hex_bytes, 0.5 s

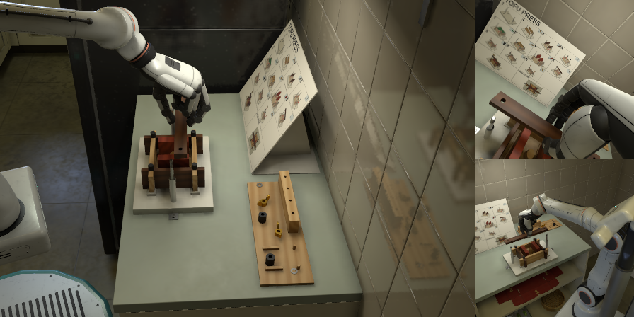R -114 762 1115, 1 100 4, 100 -1 8, 25, tips 21 41 176, 33 86 178, 9 86 177, -14 61 80, -31 60 73. Base. Camera 950, 2 62 78, 100 -3 0

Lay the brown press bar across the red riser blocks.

7CC70E8708047F0828ED4800800800800800800800800800800800800800800800800800800
